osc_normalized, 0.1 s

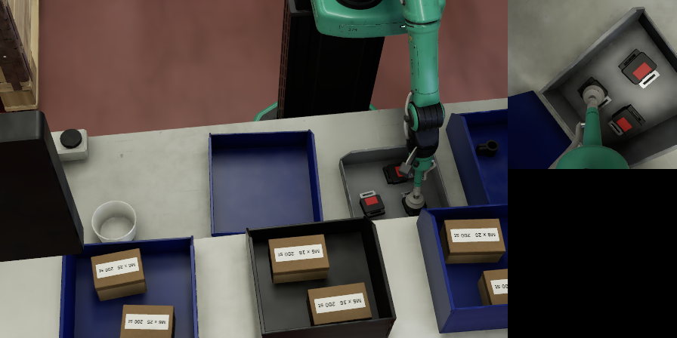R 537 76 20, 24 4 -97, -53 -83 -17, 40. Camera 1450 -440 1742, -52 7 -85, 12 99 1

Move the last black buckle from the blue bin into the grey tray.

[-0.012, -0.001, 0.118, 0.019, -0.095, 0.001, -1.00]
